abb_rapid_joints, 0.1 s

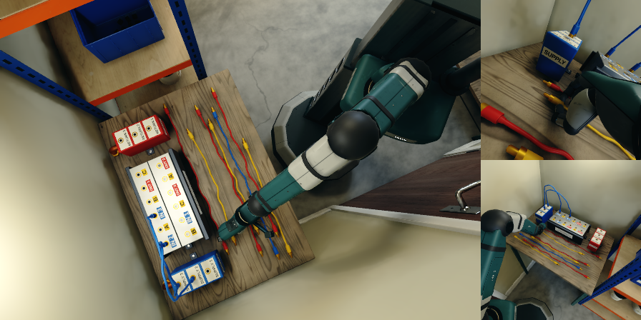R joints 25 52 96 -12 22, 665 -248 1, 23 14 -96, 74 -67 8, 0, tips 18 36 105, 18 57 108, 7 44 63. Torso joints 657. Base. Camera 522 -269 1032, -11 -6 -99, -42 91 -1
MoveAbsJ [24.7,52.0,96.2,-12.2,21.9], vmax, fine, tool0;
g_MoveTo 0.1;
Set_thumb [17.5,35.5,105.4];
Set_index [18.5,56.9,107.8];
Set_middle [6.6,44.4,63.3];
Set_torso [656.9];
Set_base [0.0,0.0,0.0];

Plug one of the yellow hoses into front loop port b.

MoveAbsJ [24.6,47.9,98.2,-10.6,20.5], vmax, fine, tool0;
g_MoveTo 0.0;
Set_thumb [21.2,58.6,89.2];
Set_index [24.8,33.0,88.8];
Set_middle [6.6,44.5,63.2];
